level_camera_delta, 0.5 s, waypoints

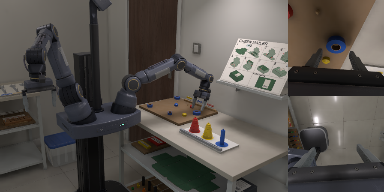R -455 427 1208, 0 100 0, -81 0 -59, 110. L 393 686 1943, -30 91 -27, 66 0 -75, 72. Base. Camera 754, 0 30 96, 100 -1 0

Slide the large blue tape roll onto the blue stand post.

R500500499500500500500 L499528499 B500500500
